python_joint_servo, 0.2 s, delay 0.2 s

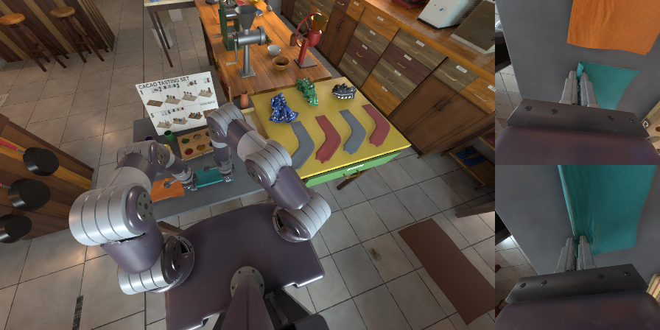R joints -25 61 11 99 -2 8 117, 401 -29 14, 1 0 -100, 100 0 1, 11. L joints -5 30 70 62 0 17 -86, 405 159 14, 0 0 -100, 100 -1 0, 9. Torso joints 827. Base. Camera 4 -19 845, 47 -15 -87, -30 -96 0
right.servo_j([-0.442, 1.072, 0.193, 1.733, -0.035, 0.134, 2.045])
right.gripper.move(0.011)
left.servo_j([-0.087, 0.525, 1.221, 1.090, 0.004, 0.300, -1.496])
left.gripper.move(0.009)
torso.move(0.827)
base.move(0.000, 0.000, 0.000)

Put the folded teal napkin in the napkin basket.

right.servo_j([-0.434, 1.088, 0.182, 1.705, -0.026, 0.159, 2.029])
right.gripper.move(0.006)
left.servo_j([-0.085, 0.553, 1.199, 1.064, 0.006, 0.322, -1.499])
left.gripper.move(0.006)
